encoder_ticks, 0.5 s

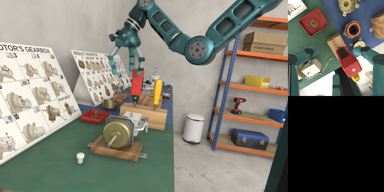R joints 25 32 97 22 -103 138, 521 -185 1020, -9 -14 -99, -89 -43 14, 90, tips 0 -55 153, 46 26 153, -46 26 153. Torso joints 755. Camera 408 562 1077, 5 -98 -20, -99 -7 13
2331,2417,3148,2303,872,3614,90,0,-55,153,46,26,153,-46,26,153,755

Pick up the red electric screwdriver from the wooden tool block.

2430,2410,3242,2447,789,3649,87,0,-52,153,45,26,153,-44,26,153,755
